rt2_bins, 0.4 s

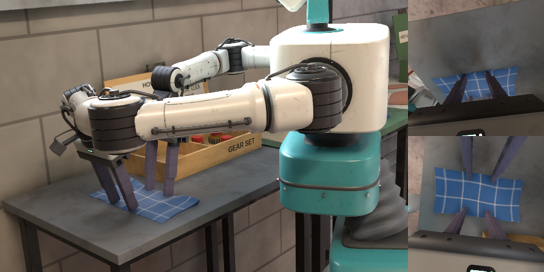R 444 -23 15, 9 17 -98, 89 -45 0, 56. L 493 73 17, -14 -28 -95, 89 -45 0, 56. Base. Camera -60 1127 486, 31 -91 -27, -95 -30 -5

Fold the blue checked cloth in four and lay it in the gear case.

0 127 126 128 127 127 128 193 129 129 128 128 127 128 183 128 128 128
